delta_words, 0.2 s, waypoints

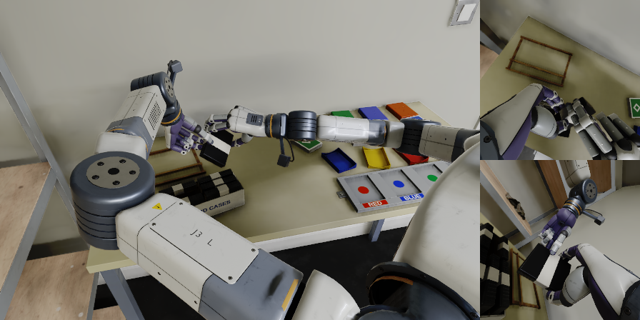R -68 500 718, -65 65 40, -74 -67 -11, 70, tips 16 7 124, 23 94 127, 6 91 125, -11 43 56, -22 42 51. L -109 492 683, 74 67 10, 63 -63 -45, 17, tips 15 -31 124, 24 -63 125, 7 -63 125, -10 -40 62, -21 -40 55. Base. Camera 671, -2 63 78, 100 3 0

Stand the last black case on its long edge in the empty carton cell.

R up 1 close 15t500503500i500500500m500496500r501499500l501499501 L up 1 close 15t501487496i499507498m499506497r500500497l500500499 B500500500
